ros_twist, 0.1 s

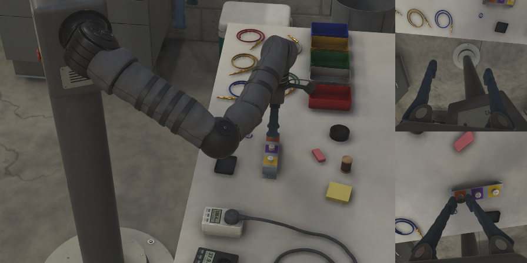R 521 -261 68, -2 -4 -100, -43 -90 4, 23. L 340 -17 346, 0 0 -100, -51 -86 0, 124. Camera -94 -1564 1250, 22 74 -64, 95 -30 -1

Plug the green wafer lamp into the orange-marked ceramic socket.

right_twist: {linear: {x: 0.000, y: 0.001, z: -0.017}, angular: {x: 0.00, y: 0.00, z: 0.00}}
right_gripper: {position: 0.000}
left_twist: {linear: {x: 0.000, y: 0.000, z: 0.000}, angular: {x: 0.00, y: 0.00, z: 0.00}}
left_gripper: {position: 0.124}
